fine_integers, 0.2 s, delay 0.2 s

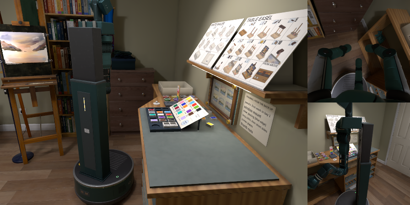R 389 238 945, 75 -19 -63, -24 -97 1, 39, tips 0 -30 152, 23 14 153, -24 14 152. Base. Camera -1173 -973 1361, 87 38 -32, 41 -91 3
38872,23772,94512,27268,-3230,12905,3940,0,-2969,15248,2342,1352,15255,-2362,1363,15248,0,0,0

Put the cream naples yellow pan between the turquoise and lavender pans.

38819,23756,94534,27266,-3232,12915,3950,0,-2976,15247,2348,1356,15250,-2395,1325,15243,1084,-132,-2553
